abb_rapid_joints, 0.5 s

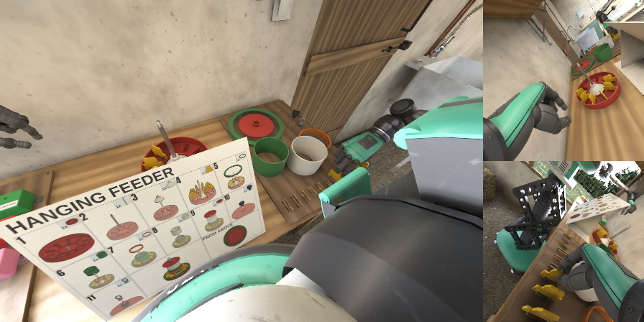R joints 98 122 -115 98 125 -88 -117, 159 -499 71, 0 11 -99, 5 99 11, 1, tips 15 38 125, 24 54 126, 6 54 126, -10 40 66, -21 39 59. L joints 79 54 -68 69 131 -75 -71, 558 230 240, 6 -34 -94, -16 93 -34, 5, tips 15 -33 125, 16 -61 126, 6 -44 75, -10 -40 66, -22 -39 60. Torso joints 319. Base. Head -31 50. Camera 88 -40 517, 50 -33 -80, -52 -85 3
T_ROB_R: MoveAbsJ [97.7,122.0,-114.7,98.3,124.9,-88.1,-117.3], vmax, fine, tool0;
T_ROB_R: g_MoveTo 1.0;
T_ROB_R: Set_thumb [14.8,37.9,125.1];
T_ROB_R: Set_index [24.1,53.8,126.5];
T_ROB_R: Set_middle [6.3,53.9,126.0];
T_ROB_R: Set_ring [-9.6,40.4,66.0];
T_ROB_R: Set_little [-21.4,39.2,59.3];
T_ROB_L: MoveAbsJ [79.3,53.5,-68.1,68.7,131.5,-74.8,-71.4], vmax, fine, tool0;
T_ROB_L: g_MoveTo 4.7;
T_ROB_L: Set_thumb [14.6,-32.8,124.6];
T_ROB_L: Set_index [15.6,-61.2,125.6];
T_ROB_L: Set_middle [5.8,-43.7,74.6];
T_ROB_L: Set_ring [-10.0,-40.1,66.3];
T_ROB_L: Set_little [-21.6,-39.0,59.9];
Set_torso [319.0];
Set_base [0.0,0.0,0.0];
Set_head [-31.4,50.3];

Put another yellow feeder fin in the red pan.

T_ROB_R: MoveAbsJ [98.2,126.2,-105.9,104.0,125.4,-92.4,-108.2], vmax, fine, tool0;
T_ROB_R: g_MoveTo 0.0;
T_ROB_R: Set_thumb [17.8,59.7,115.5];
T_ROB_R: Set_index [21.1,44.3,121.5];
T_ROB_R: Set_middle [5.3,46.0,120.6];
T_ROB_R: Set_ring [-9.6,40.3,60.8];
T_ROB_R: Set_little [-20.4,39.7,55.5];
T_ROB_L: MoveAbsJ [78.9,53.5,-68.2,68.6,131.5,-74.6,-71.7], vmax, fine, tool0;
T_ROB_L: g_MoveTo 4.4;
T_ROB_L: Set_thumb [14.7,-32.9,124.4];
T_ROB_L: Set_index [15.4,-61.7,125.6];
T_ROB_L: Set_middle [5.7,-43.6,74.1];
T_ROB_L: Set_ring [-9.8,-40.3,65.9];
T_ROB_L: Set_little [-21.5,-39.0,59.9];
Set_torso [321.8];
Set_base [0.1,0.1,0.0];
